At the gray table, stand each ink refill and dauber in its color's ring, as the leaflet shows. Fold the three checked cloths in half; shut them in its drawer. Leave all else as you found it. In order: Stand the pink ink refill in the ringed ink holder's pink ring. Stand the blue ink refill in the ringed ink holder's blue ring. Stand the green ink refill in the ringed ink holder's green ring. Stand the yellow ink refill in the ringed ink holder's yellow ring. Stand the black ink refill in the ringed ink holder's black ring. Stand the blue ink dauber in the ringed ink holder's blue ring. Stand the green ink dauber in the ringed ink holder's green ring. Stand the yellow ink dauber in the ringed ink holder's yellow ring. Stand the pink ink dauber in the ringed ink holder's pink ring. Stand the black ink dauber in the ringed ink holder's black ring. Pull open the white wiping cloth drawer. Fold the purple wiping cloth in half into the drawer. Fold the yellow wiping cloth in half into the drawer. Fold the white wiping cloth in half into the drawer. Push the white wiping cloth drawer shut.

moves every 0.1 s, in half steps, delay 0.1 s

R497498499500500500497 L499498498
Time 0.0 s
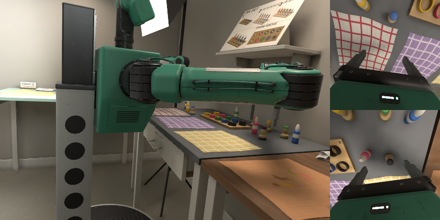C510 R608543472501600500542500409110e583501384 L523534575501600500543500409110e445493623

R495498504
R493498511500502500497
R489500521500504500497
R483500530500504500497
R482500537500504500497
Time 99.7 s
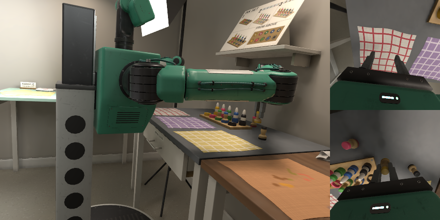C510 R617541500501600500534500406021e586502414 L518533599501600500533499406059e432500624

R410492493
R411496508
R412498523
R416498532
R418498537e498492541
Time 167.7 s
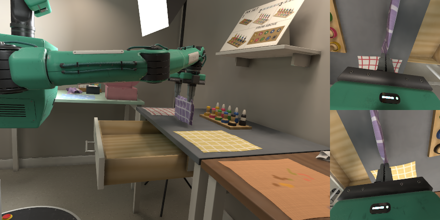C510 R532529497500600499596500529002e489493417 L518529543500600500404500471002e430492568

R451496495500498500500 L449496496500498500500
R445498495 L443498496
R442498494501498502500 L440498495498498501500
R442498494e504502483 L438496496e466502534
R440498495 L438496496
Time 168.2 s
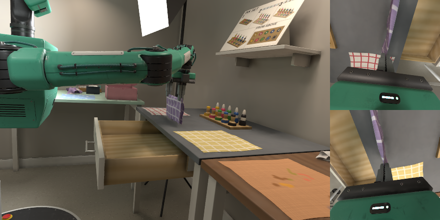C510 R519529497500600500595500530002e491495411 L504529542501600500404501470002e421494579

R440496495500498500500 L438496496501498502500
R442496494e501490487 L439498497
R443496496e499476485 L441496497
R442496494e499482492 L438496496498498501500
R442498494499498503500e500496494 L438498496
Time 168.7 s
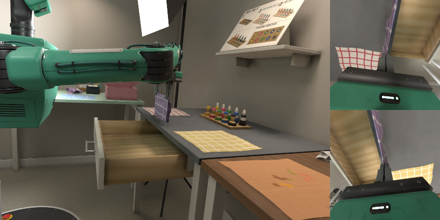C510 R504528496501600500595499531002e491492406 L489528542500600500405500469002e411494588

R445500495 L441500497
R449510496500498500500 L447510495501498502500
R456524495 L454524496
R473540495 L470538499
R486552497 L487550499
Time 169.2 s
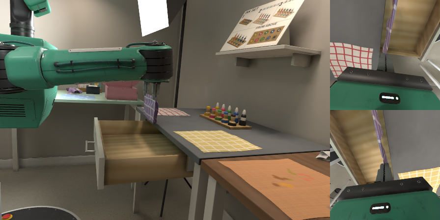C510 R490531496500600500595500532002e492493405 L474531541500600500405500468002e402497594

R497556497 L496556500e497524503
R499556496 L497556499e495520504
R499556496 L495556498
R497556497 L495556498
R497556497e501526497 L497556499
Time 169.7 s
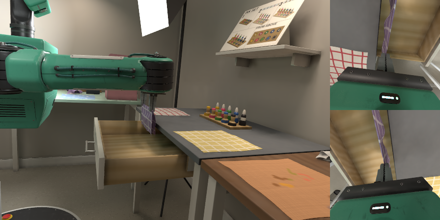C510 R488546496500600500595500532002e492501404 L472546541500600500405500468002e399503596

R497556497 L498554501
R499550498 L497550499
R499542498 L497542499
R497530497 L497530499
R497518499 L497518499
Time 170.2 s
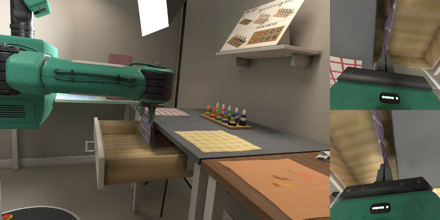C510 R488560496500600500595500532002e493508403 L472560541500600500405500468002e398510597

R499508498 L497508499
hold
L499498498
R499498496
hold
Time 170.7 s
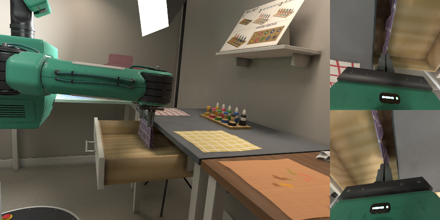C510 R488563496500600500595500532002e493510403 L471563541500600500405500468002e398511597

hold
hold
hold
hold
hold
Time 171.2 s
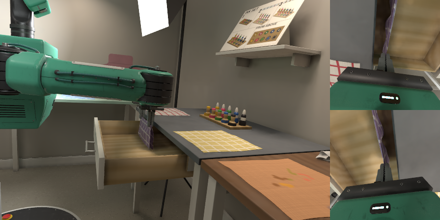C510 R487563496500600500595500532002e493510403 L472563541500600500405500468002e398511597

hold
hold
hold
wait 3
R495502498 L495502498
R490508495 L490506495
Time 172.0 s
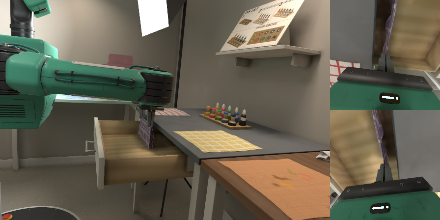C510 R487563496500600500595500532002e493510403 L472563541500600500405500468002e398511597

R485512493 L485512493
R482514492 L481514490
R479516491 L477516490
R478518491 L475518490e491506504
R475518490 L475518490e491506504
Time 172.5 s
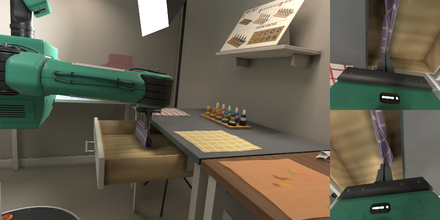C510 R484567494500600500595500532002e493512403 L468567539500600500405500468002e396513598

R475518490 L475516490e488504507
R477518490 L475518490
R477516490 L477516490
R476516488 L477516490
R476516488 L475516490
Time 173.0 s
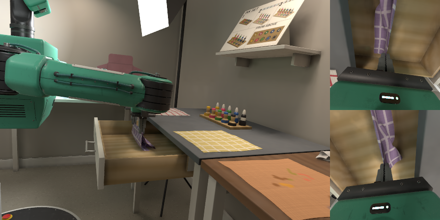C510 R477572493500600500595500532002e492515401 L461572537500600500405500468002e393514599

R475516490 L475516490
R475516490 L475516490
R477518490 L475516490
R477518490 L475516490
R475516490 L477516490
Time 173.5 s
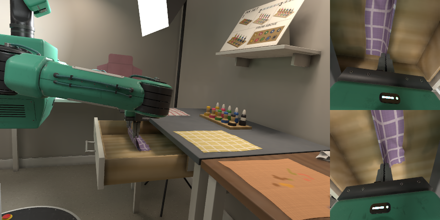C510 R471577490500600500595500532002e492518400 L455577535500600500405500468002e390517600

R474516488e499504498 L477516490
R476516488 L475516490
R477516490 L475518490
R477518490 L475518490
R477518490 L477516490
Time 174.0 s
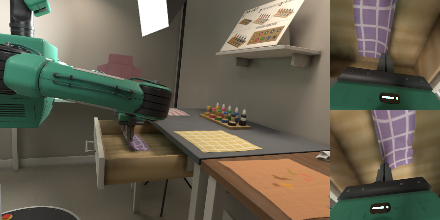C510 R465582488500600500595500532002e492520400 L449582533500600500405500468002e387519601

R477516490 L475516490
R475516490 L475516490
R474516488 L475516490
R476516488 L475516490
R479514489 L478514491
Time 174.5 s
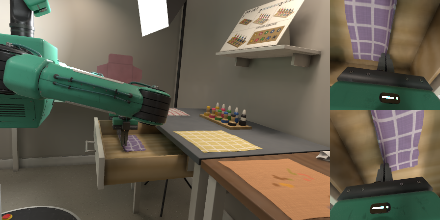C510 R458587486500600500595500532002e491524400 L443587531500600500405500468002e385522601

R479512491 L480510493
R485508493 L485508495
R492506495 L490506495
hold
hold
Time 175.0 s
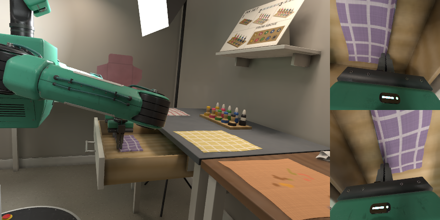C510 R454590484500600500595500532002e491526400 L438590529500600500405500468002e383523602

hold
R499496498 L499496498
R497494497500500500514 L497494499500500500514
R494494496 L495494498
R492494497500500500517 L492494497500500500517
R490494495 L490494495
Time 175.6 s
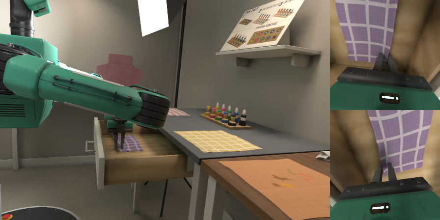C510 R454589484500600500595500532016e491526400 L438589529500600500405500468016e383523602

R490494495500498500514 L490494495500498500514
R490494495 L490494495
R492492495500500500500 L492492495500500500500
R492486495 L492484495
R492476495 L492476495
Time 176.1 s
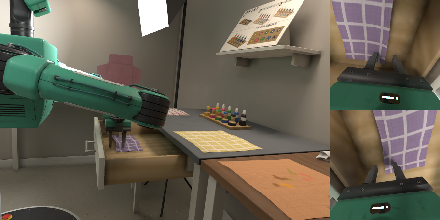C510 R451588483500600500594500533046e491526400 L435588528500600500406500467046e382523602

R492464497 L492464497e500478504
R495452498 L495450498
R499436498 L499436498
R504424500 L504424500
R511416502 L512416504
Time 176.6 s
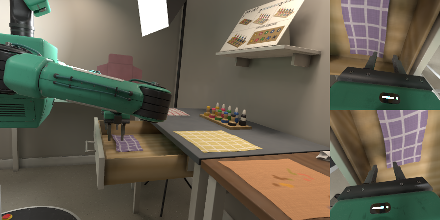C510 R450577483500600500594500533046e492520401 L434577528500600500406500467046e382517603

R517416504e504448500 L517416504
R519418506e504448499 L521420505
R520424507 L521424505
R519442506 L519440506
R517460504 L517458504
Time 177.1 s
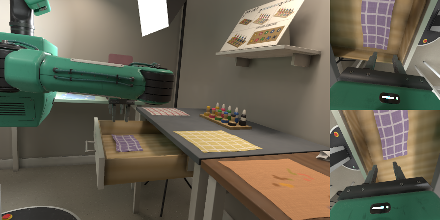C510 R455556484500600500594500533046e493507401 L438556529500600499406500467046e384507603

R509478501 L510478503
R502490499
hold
hold
hold
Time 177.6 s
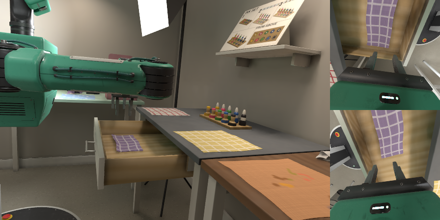C510 R457550485500600500594500533046e493504401 L441550530500600499406500467046e385505603

hold
R499500498
L500498496
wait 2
R499500496
hold
B500496500
R499498498 B500485500
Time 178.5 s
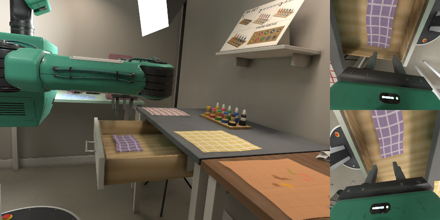C510 R457551485500600500594500533046e493504401 L441550530500600499406500467046e385505603

B500470500
B500457500
B500448500
B500444500
B500445500
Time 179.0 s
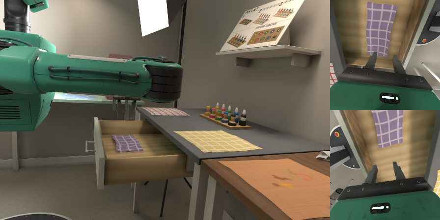C510 R463551468500600500594500533046e499504384 L447550513500600500405500467046e392505586

B500451500
B500463500
B500478500
hold
hold
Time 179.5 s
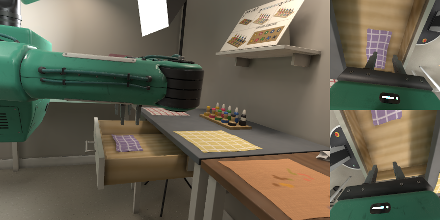C510 R471551447500600501594500533046e506504363 L455550492500600500406500467046e399505565

hold
hold
hold
R514498492 L512498493e517512494
R531498491 L529498491e530510489
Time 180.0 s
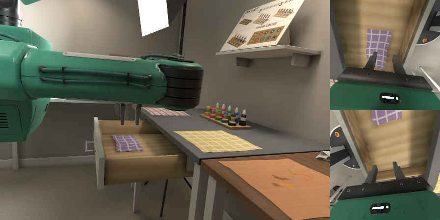C510 R470551448500600500594500533046e507504363 L455550493500600499406500467046e399505565

R548498486 L547498484
R561496481 L561496481
R571500478 L569498478502498499500
R574500476500498500500 L572498477
R574498476 L574498476
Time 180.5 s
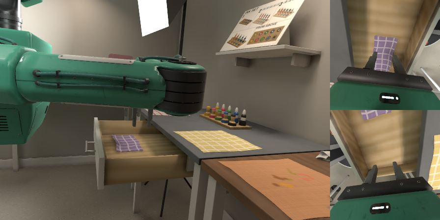C510 R484550444500600500594500533046e507506355 L468550489500600500406500467046e411506560

R577496477 L575498478
R577496477 L573498479
R575498478 L572498477e556494462
R575498478502498499500 L572498477e554492456
R574498481 L573496479501498497500e550492457
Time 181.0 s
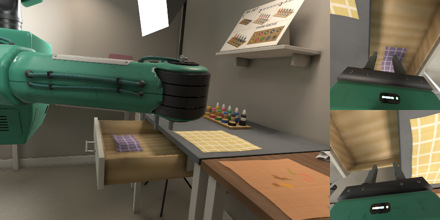C510 R505550438499600500594501534046e507506346 L488550483499600500406499466046e426506550

R575498478e499498487 L573498479
R576494480e500494489 L575496478
R575496478 L573498479
R575498478 L573498479
R575498478 L573498479
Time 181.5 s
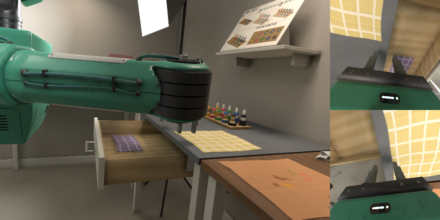C510 R526550432499600500594501535046e506506342 L509550477500600500406500466046e440504537

R576498480499498498500 L573498479500498500500
R575500482 L573500483
R574502487e501494519 L574504487e524500463
R575508495501500497500e502496529 L573510496501500497500e535502435
R572514505 L574512502
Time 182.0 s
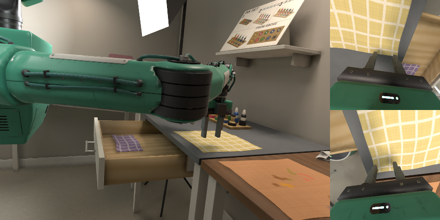C510 R547550426499600500594501535046e506505343 L529550472499600499406499465046e451504521

R564518512 L565516508
R552518514 L552518514
R537514514 L537514514
R522510509 L522508509
R510504505 L510504505
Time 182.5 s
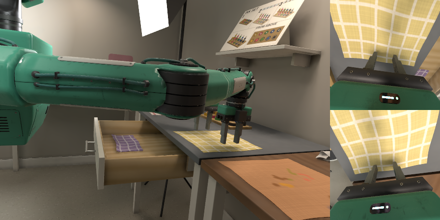C510 R563555428499600500593500536046e507507354 L545555474499600500406499465046e458505506

hold
hold
hold
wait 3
R497496503 L496496501
hold
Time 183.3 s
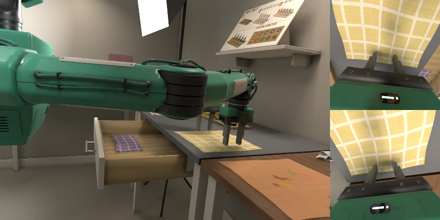C510 R565556429500600500593500536046e507507356 L547556475499600500406500465046e459505504

L496498501
hold
hold
R496500500 L496502501
R496504500 L497506503499500498500
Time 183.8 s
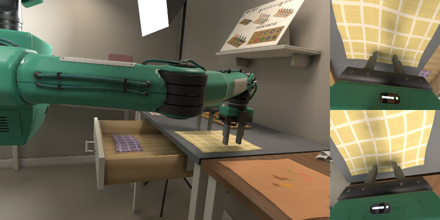C510 R565556429500600500593500536046e507507356 L547556475499600500406500465046e459505504

R497510497 L497508503
R497512497 L497510503
R497508497 L497508503500498500500
R497504499 L497506503
hold
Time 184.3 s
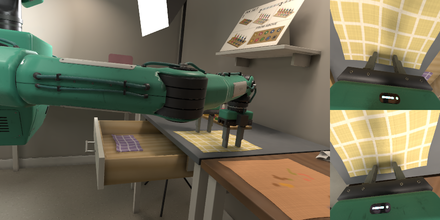C510 R564558429500600500593500536046e507508355 L547558475500600500407500464046e458507505

hold
hold
R497500499
R497502499 L498502501
R498504501 L498504501
R496506501 L496504500
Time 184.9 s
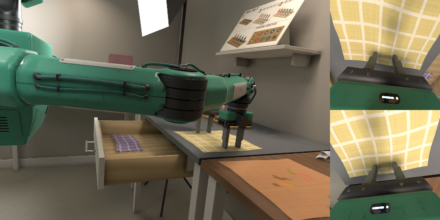C510 R564559428500600500593500536046e507509355 L547559476500600500407500464046e458507505

R496506501 L496506500
R498506501
hold
hold
R496506501498500501492 L497506499500500500492
hold
